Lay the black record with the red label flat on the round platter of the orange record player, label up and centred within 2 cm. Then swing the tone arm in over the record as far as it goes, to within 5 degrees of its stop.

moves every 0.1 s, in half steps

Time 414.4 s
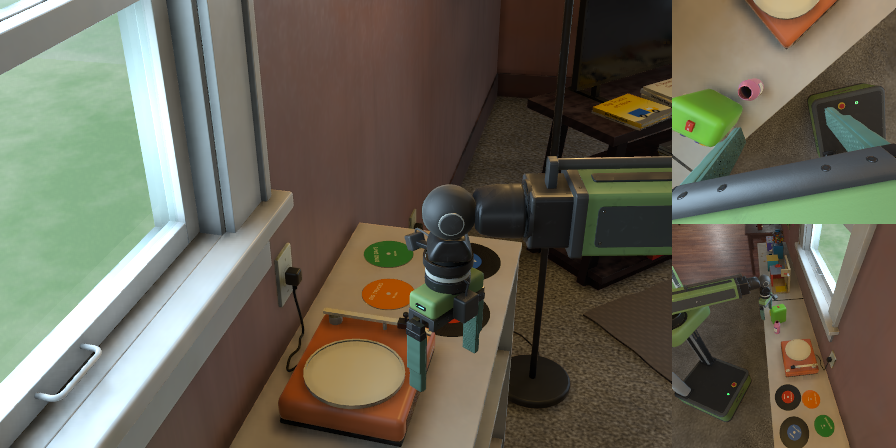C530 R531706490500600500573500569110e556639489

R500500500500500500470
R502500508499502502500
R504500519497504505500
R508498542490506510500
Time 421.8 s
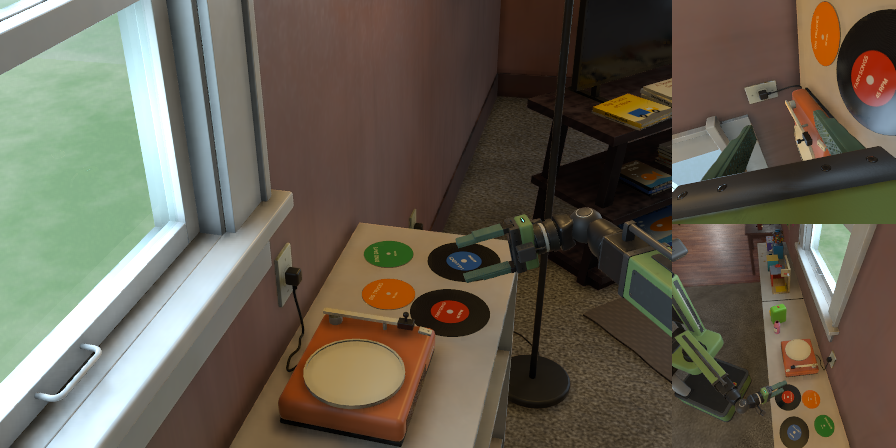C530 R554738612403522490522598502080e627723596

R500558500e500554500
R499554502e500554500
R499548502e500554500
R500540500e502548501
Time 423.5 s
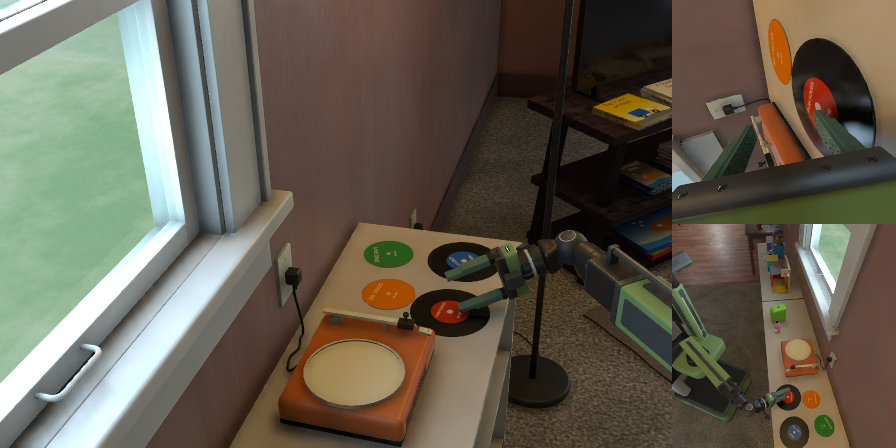C530 R550761616406534490534594504080e622738599

R499520497501500491500
R513512495
R531508490
R552506485
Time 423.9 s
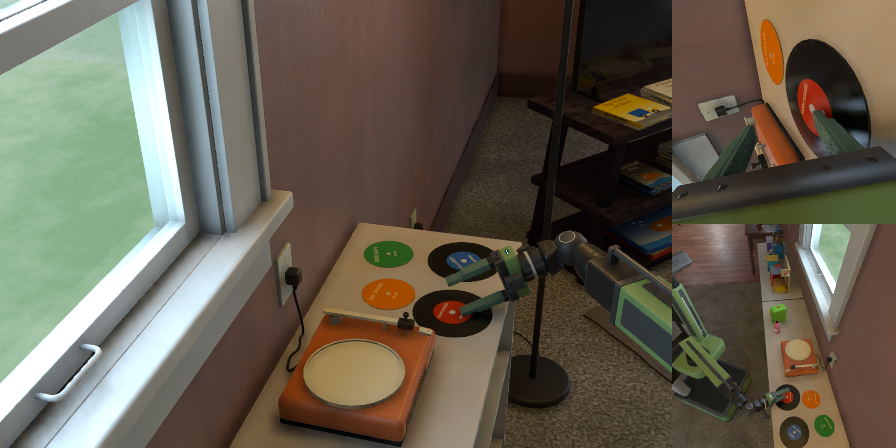C530 R551763615408537490537593504078e623738598

R565506480
R571506479
R569506477
R556506483
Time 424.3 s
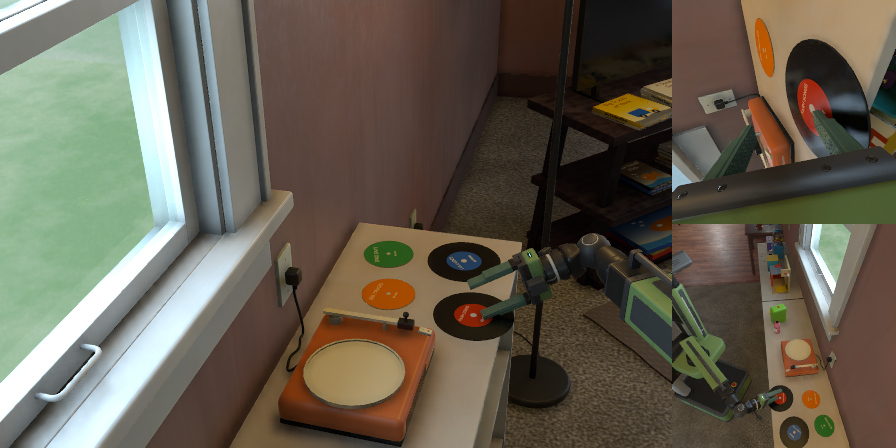C530 R564763611408537490537593504078e633738594

R541504487
R526492494499500504500
R523482499499500509500
R545478512498500510500
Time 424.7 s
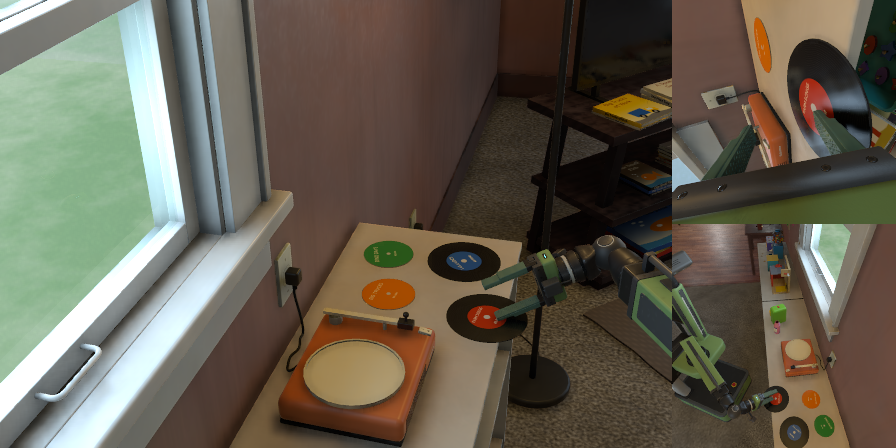C530 R569762610407536490535593504080e639739592

R575484525
R593496528
R591508519499500497500
R570524512502500490500
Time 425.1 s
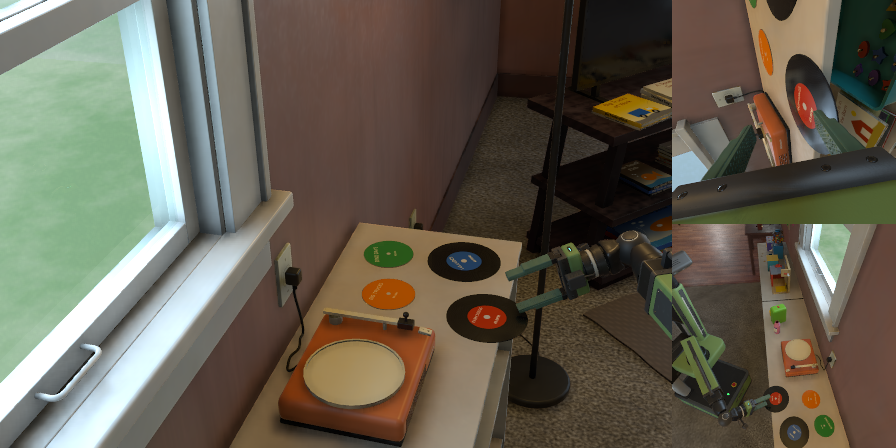C530 R584760614406533490532595503080e651738595

R543540505503500482500
R512550501503498478500
R491550499502498477500
R487534498501500484500
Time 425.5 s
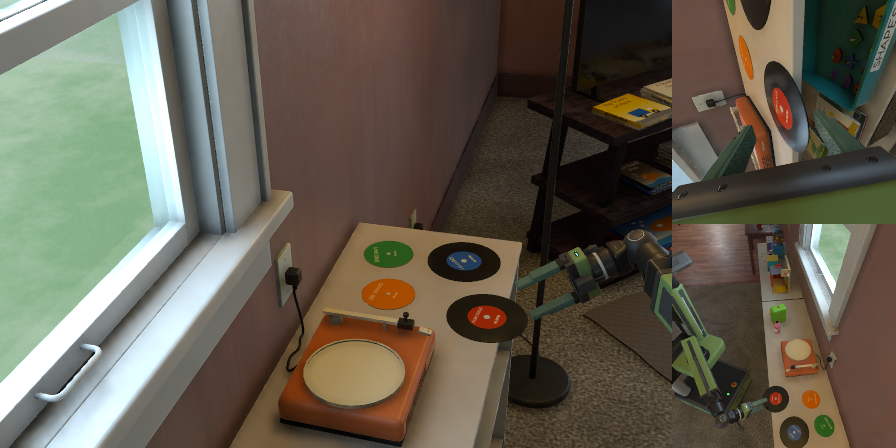C530 R589768614411544490543590505080e652738596

R493518500
hold
hold
hold
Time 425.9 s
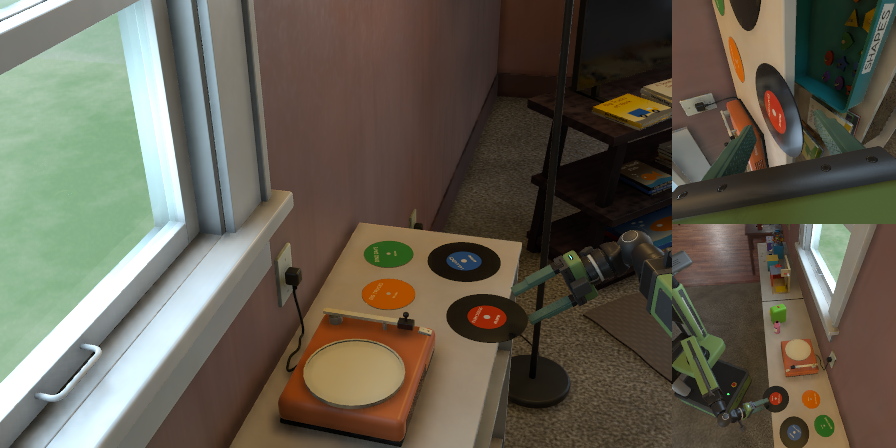C530 R588770614412547491547588505080e651738596

R488502499
R476502496
R467500494
R466496496
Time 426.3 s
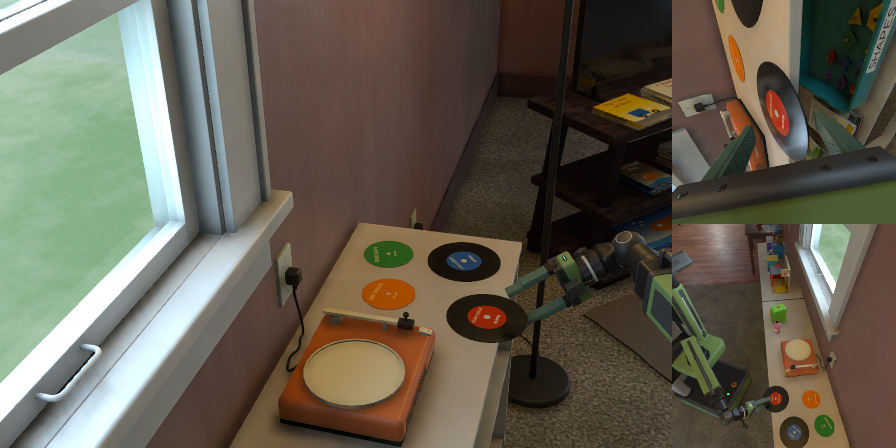C530 R584770613412547491547588505080e648738595

R478492497499500504500
R491490499499500504486
R502486501500500507500
R504482501499500509474
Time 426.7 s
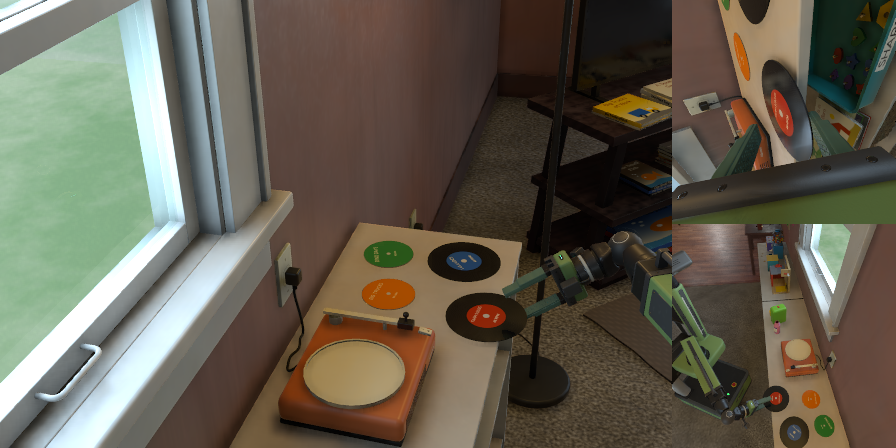C530 R582768613411544491544590505059e646738595

R504476501499500512500
R503472499498500513481
R500472500498500513500
R497474501499500512481
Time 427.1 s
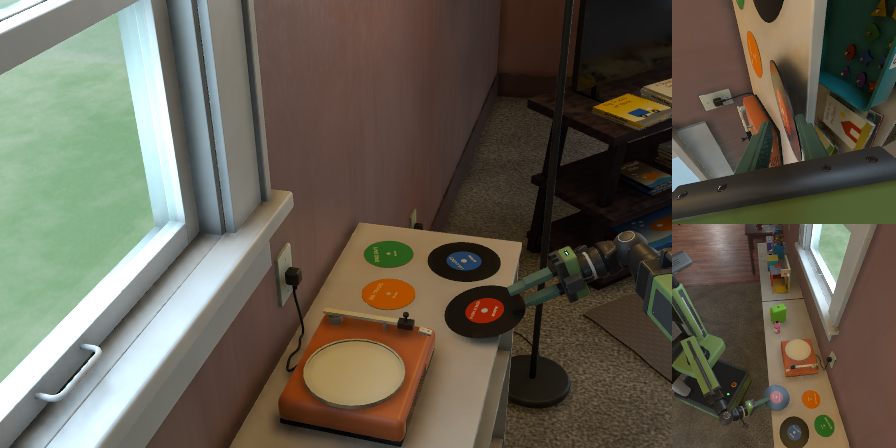C530 R582764613408538490538592504033e648738595

R497482501499500509500
R497488501499500504481
hold
hold
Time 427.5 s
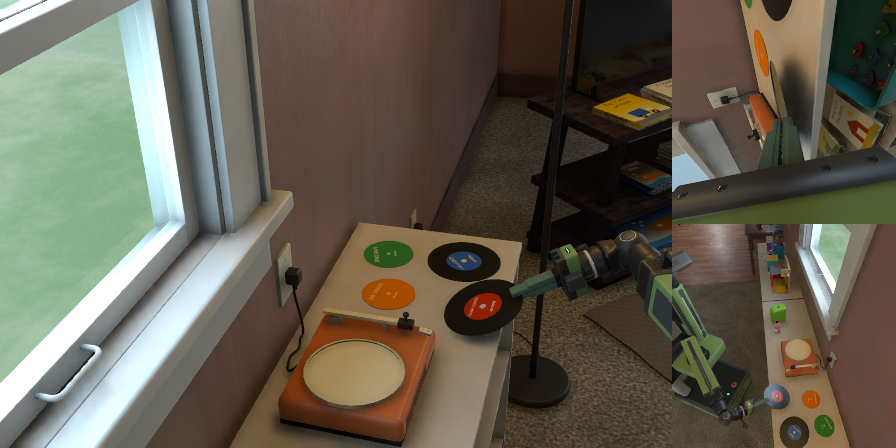C530 R582762613407535490534594504001e649738595

R500500500500500500500
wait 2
R500498500
R500490500e500490500
R500476500e500474500
R500458500e500458500
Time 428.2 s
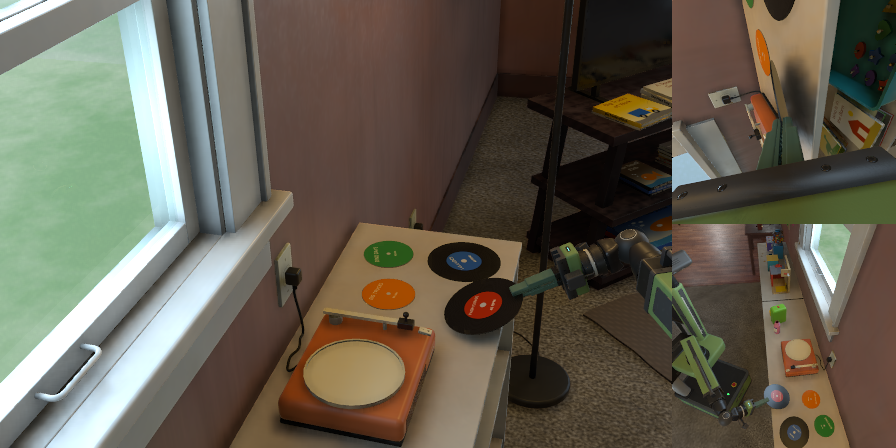C530 R582760613407534490534594504001e649737595

R500444500e500450500
R500432500e502446501
R500432500e502446501
R500434500e502446501
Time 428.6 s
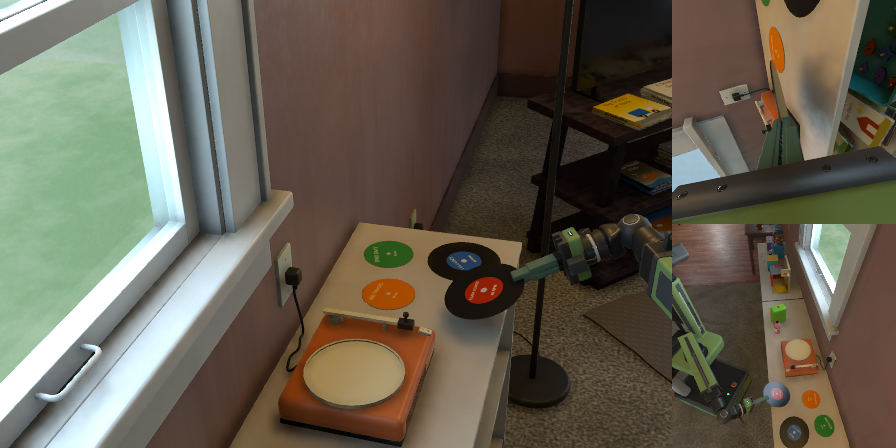C530 R582750613406533490533594503001e649727595

R500440500e500446500
R500440500e500446500
R500438500e500446500
R500438500e500446500
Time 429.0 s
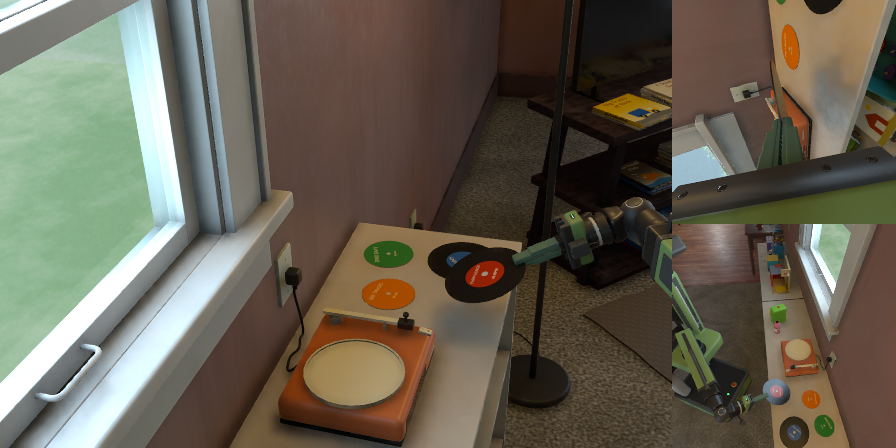C530 R582739613406533490533594503001e649717595

R500440500e500446500
R500442500e500446500
R500442500e499446502
R500444500e499446502
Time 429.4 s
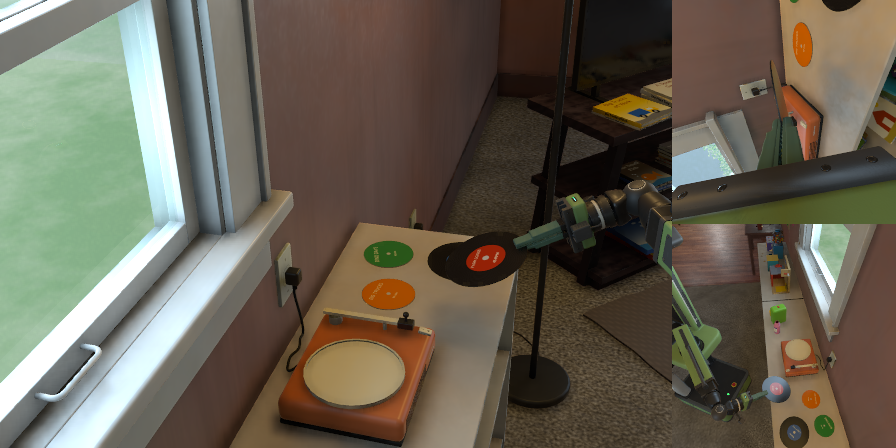C530 R582730613406533490533594503001e649707595

R499452502e497446501
R499466502e497460501
hold
hold
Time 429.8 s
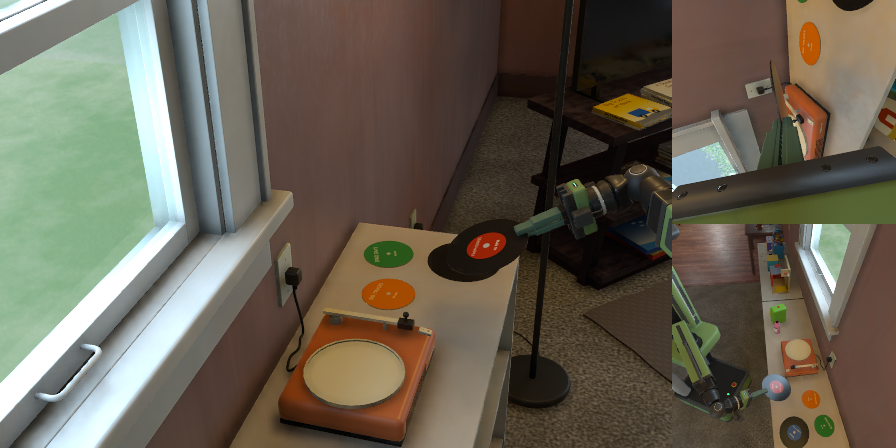C530 R582723613407535490535594504001e649700595

hold
R491500492
R478498482500498500500
R456500465500496500500
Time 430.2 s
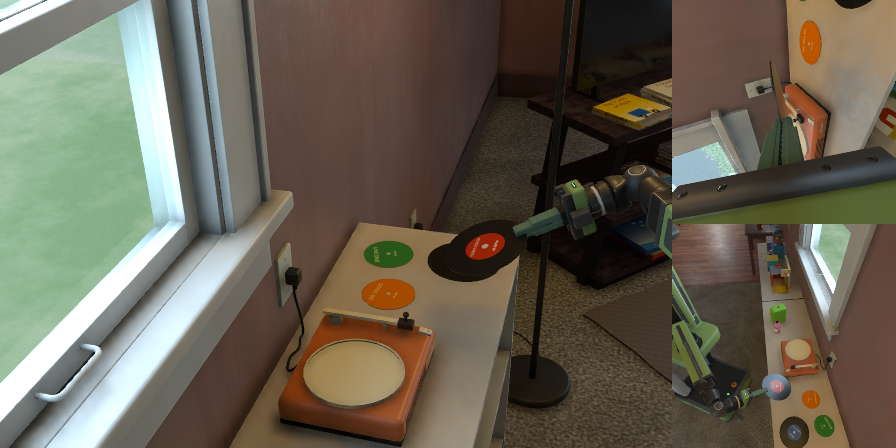C530 R580723612407535490534594504001e648700594

R439500451500494500500
R422502436500492500500
R414504428501492498500
R405506427501490498500
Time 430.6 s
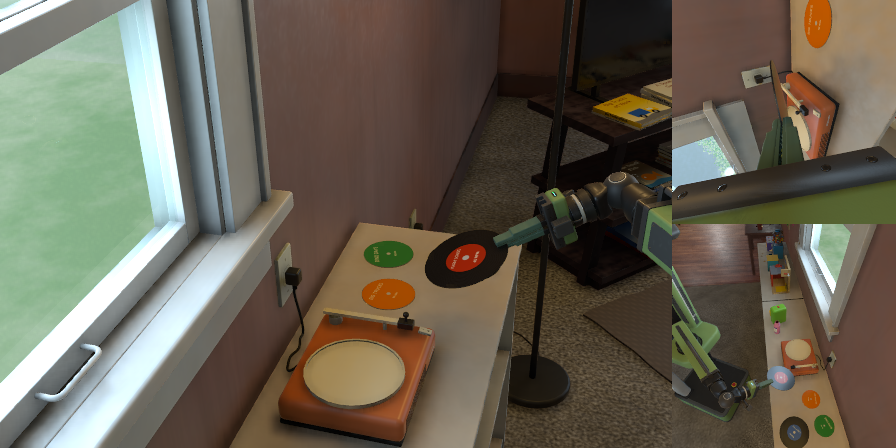C530 R568723602408535486535594505001e637700587

R402506427501490498500
R398506429499490497500
R398506427499492497500
R400506423499490497500
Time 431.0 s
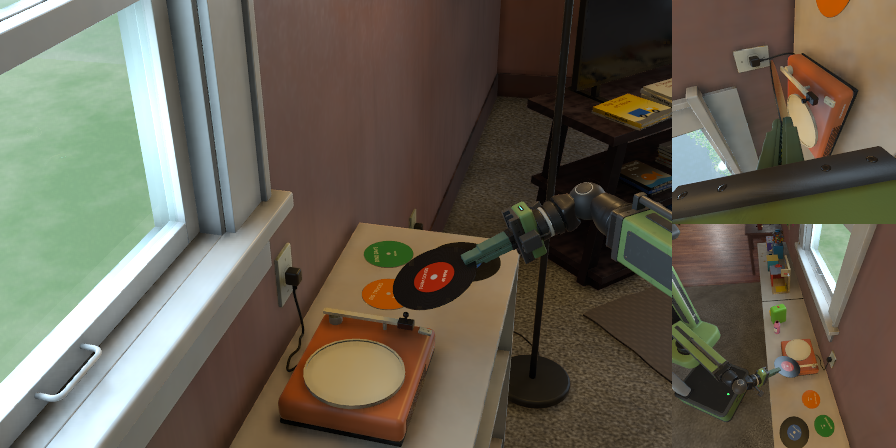C530 R550725589409537481537593508001e622700579

R402506420501490498500
R404506417501490498500
R407506413501490498500
R408506415499492497500
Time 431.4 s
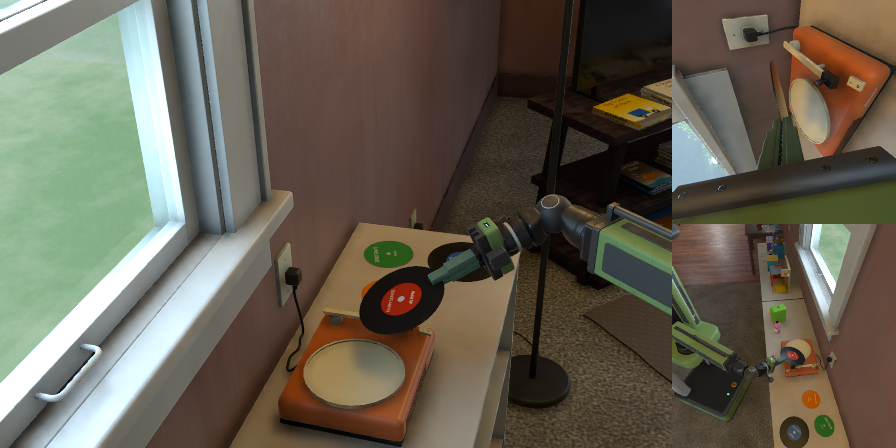C530 R533726574411539476538592511001e606700570

R409510420501492496500
R415516429502494494500
R425522440504494491500
R435528453504496488500
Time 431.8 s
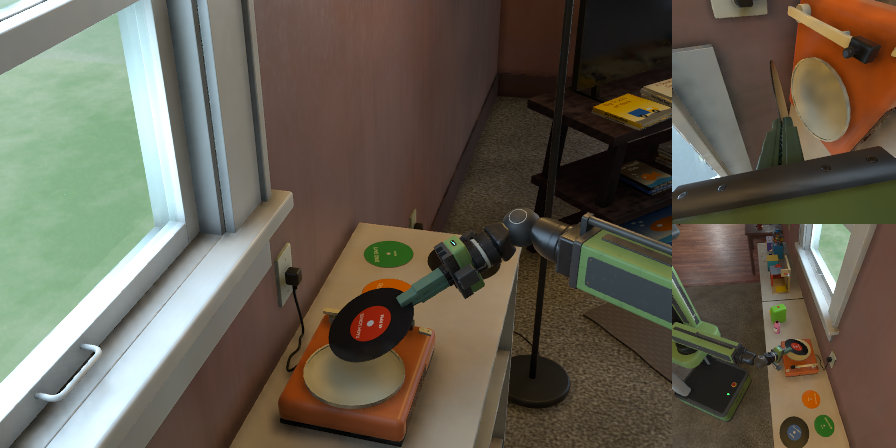C530 R517729561414543473541590513001e592700562

R446530462505498486500
R461526473504500488500
R474518482503500492500
R487510491
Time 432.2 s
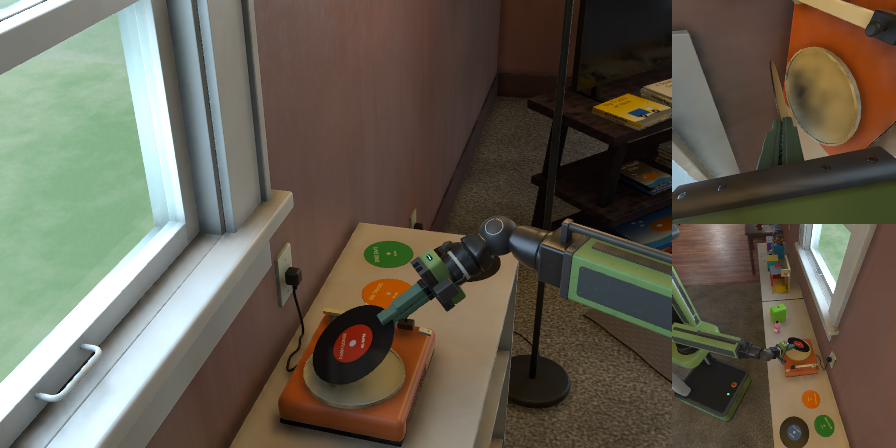C530 R509734555418550473548586516001e583700557

hold
hold
hold
R497506501499500497500
R497512501502500494500
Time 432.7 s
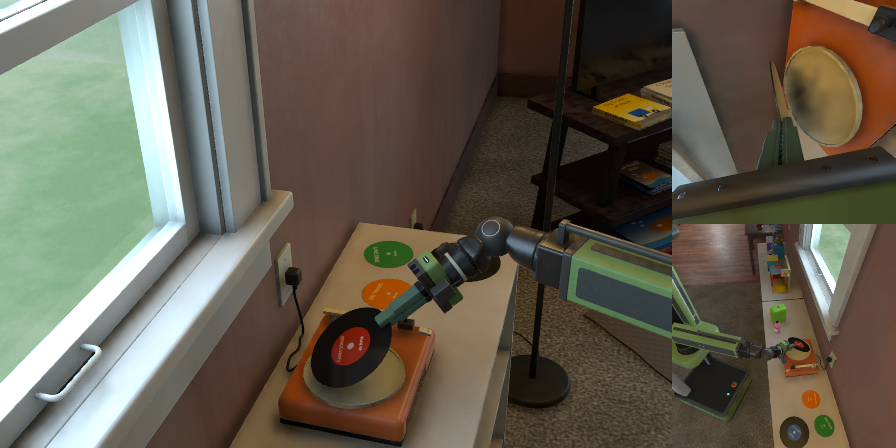C530 R509734555418551473549586516001e582700557

R496514499502500494500
R496512499502500494511
R496508499
R494506498501500498517
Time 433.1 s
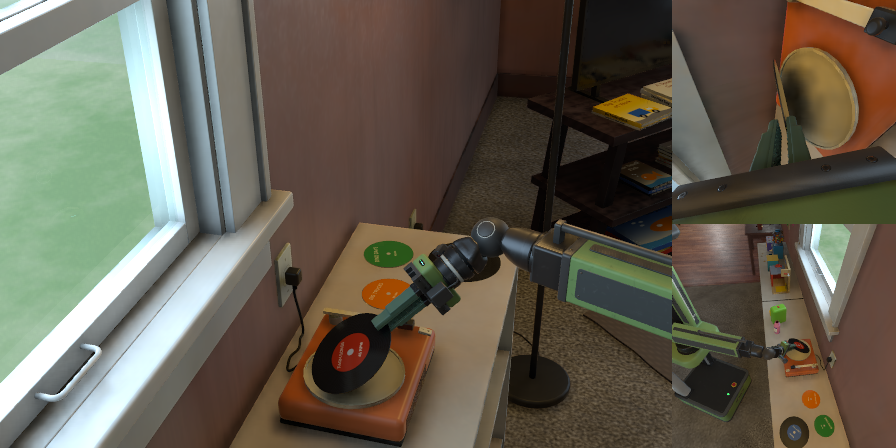C530 R508737555421555474552584517011e580700557

R494508498502500497500
R494514498502500494505
R496524499504500488500
R500532500506500485505
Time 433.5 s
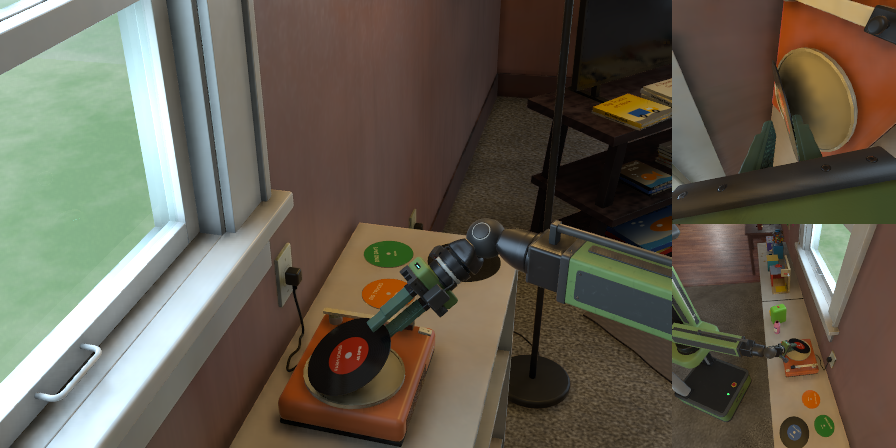C530 R507739555423558474555581518025e578700556

R508542503508500479500
R512546504508500474500
R517550504509500472500
R518548505509500472500
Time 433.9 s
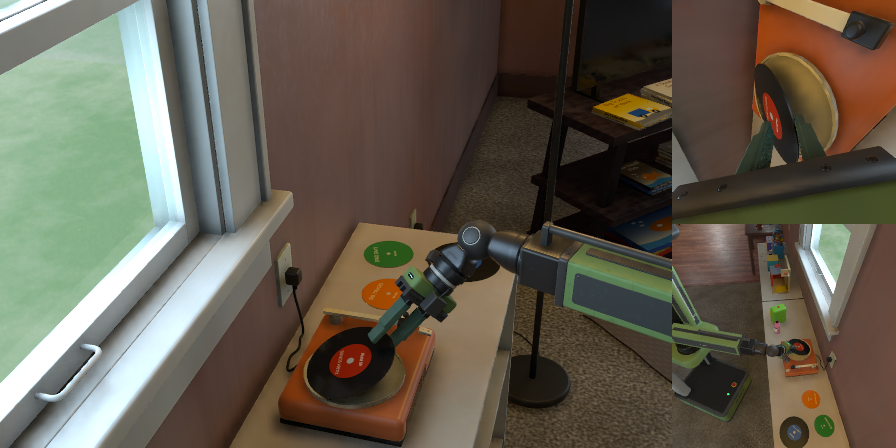C530 R508746555432569477566572522030e574700555

R517542507508500474500
R515532506506500480500
R515520506504500488500
R518508505
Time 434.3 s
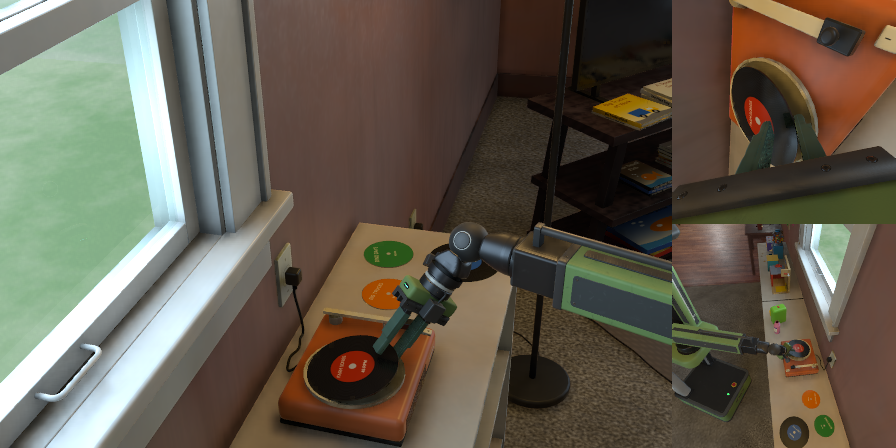C530 R511752556441579481575562525030e571700554

R524502507
R526496508499500502500
R532486510497500508500
R534478511495500514500
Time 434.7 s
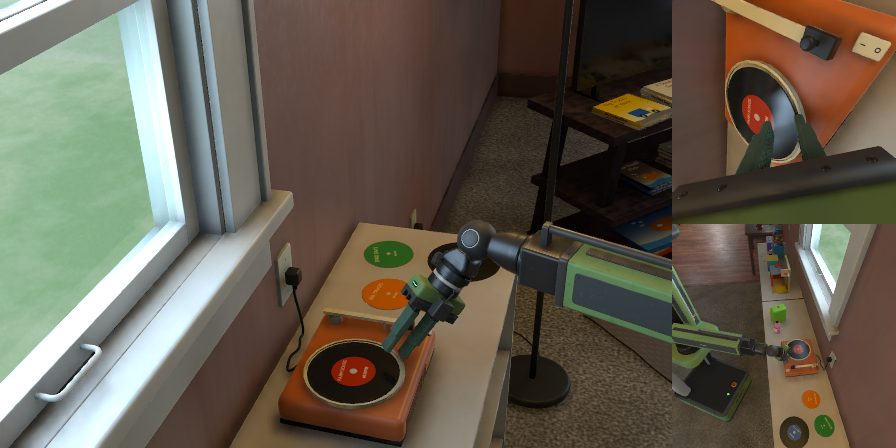C530 R516752557440578480574563524030e576700556

R526480508496500512500
hold
R502496501
hold
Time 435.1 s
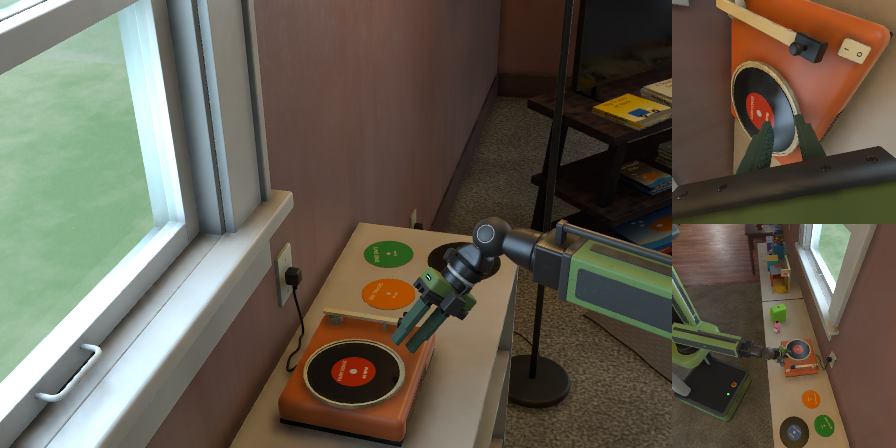C530 R519749558436574479570567523030e581700557

hold
R505500506500506500496
R513502514500514500486
R527502524501526498500
R535504534499536497492
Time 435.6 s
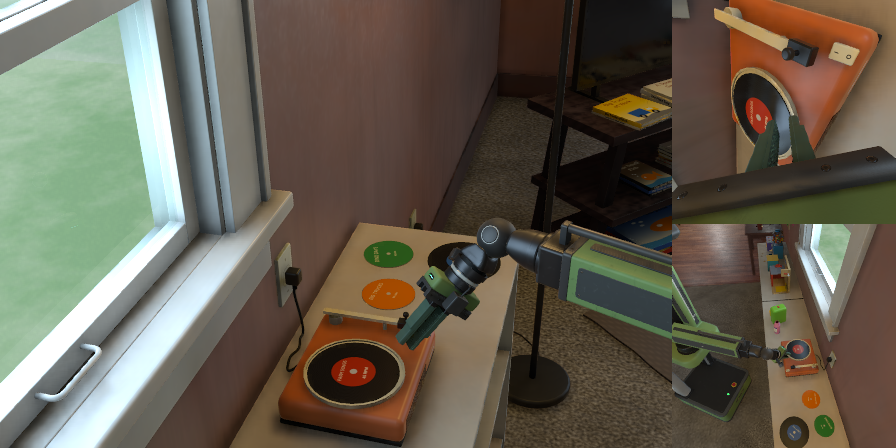C530 R521750560435574484572567518016e584700555

R531506550501542496500
R522508564501544496494
R522508574501540496500
R532506576501532496500
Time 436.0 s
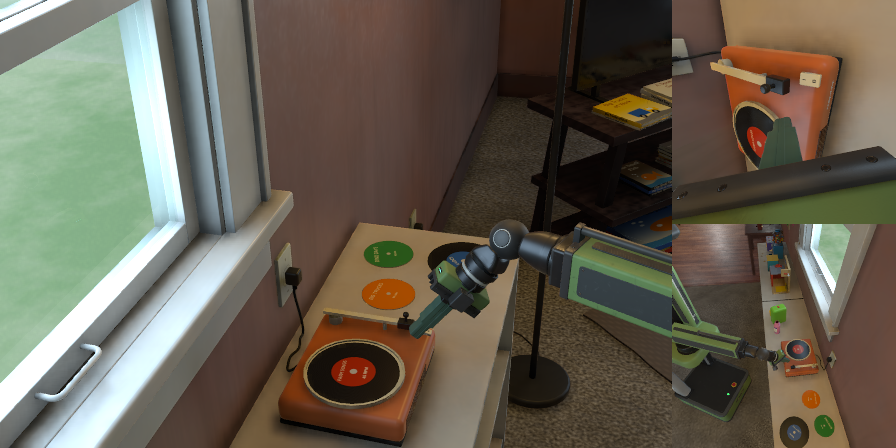C530 R526751571435576500576565499000e588700554

R550504576501520496500
R556506573
R536508571501504496500
R504512568500502493500
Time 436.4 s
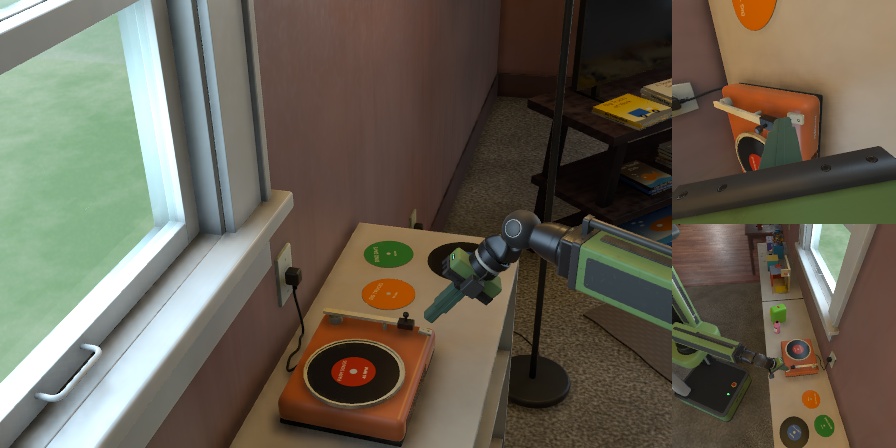C530 R534752584437577506577564492000e594700562

R471514553500500490500
R453514533500500490500
R452510506500500493500
R461506485499500494500
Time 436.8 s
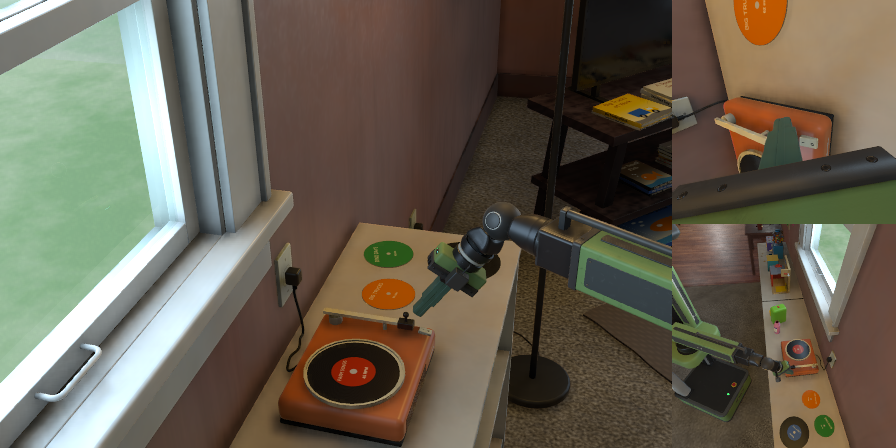C530 R528754591441581506580559492000e585700569

R474502467499500497500
R479500456
R479500449
R477500445
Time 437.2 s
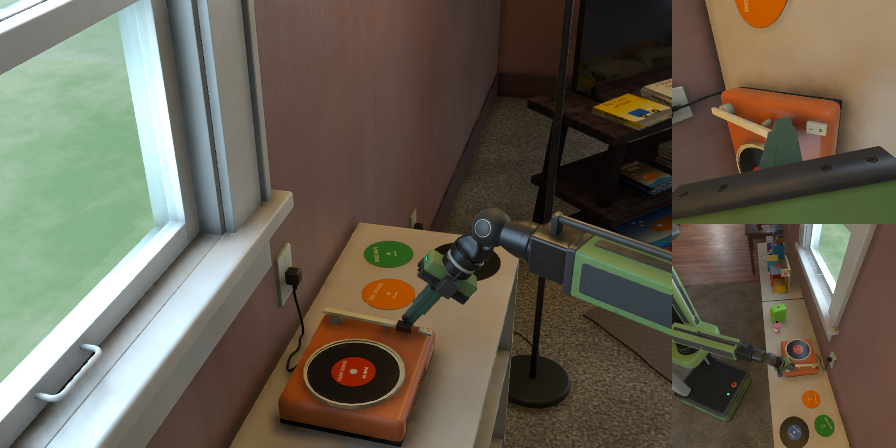C530 R524754584442581506581558492000e581700563

R473500447
R470498448
R467498453500500500500
R466498454
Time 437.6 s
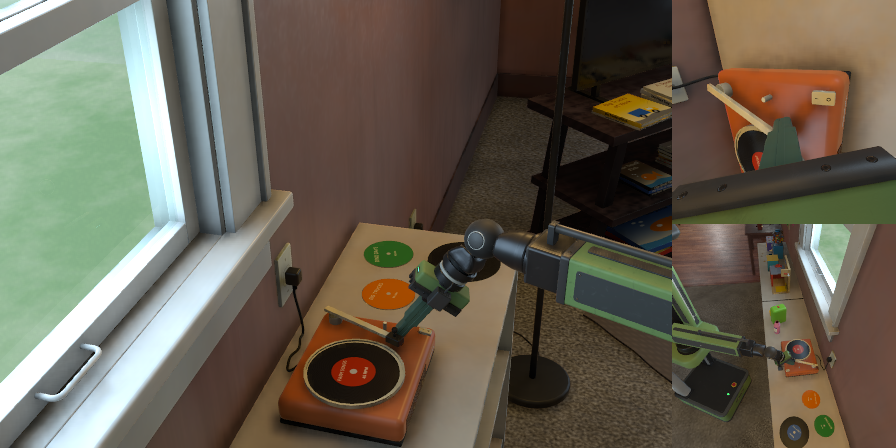C530 R519754575442581506581558492000e577700555

R471500465
R478500475
R487500486
hold
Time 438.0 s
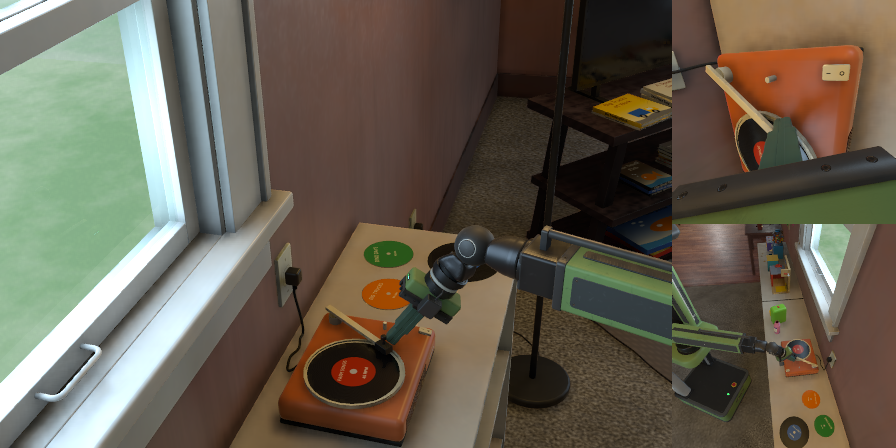C530 R514754570442582506581558492000e573700551

hold
hold
R498500499
R495500497
R490500493
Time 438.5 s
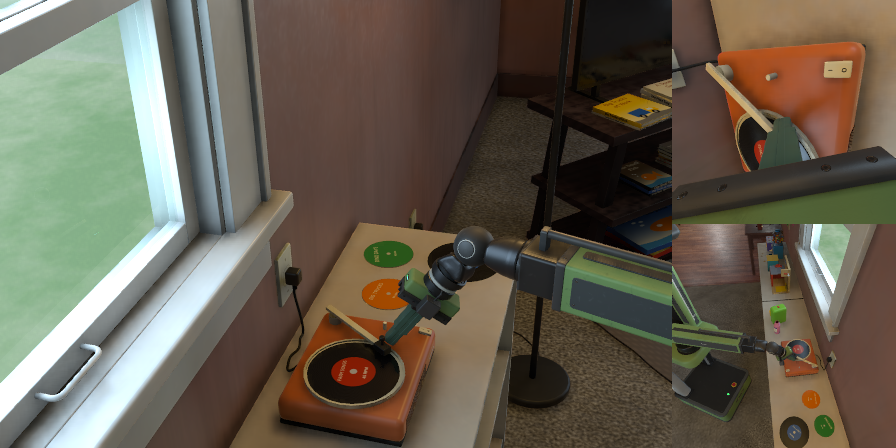C530 R514754569442581506581558492000e573700551

R488500492
R490500490
R490500490
R490500490
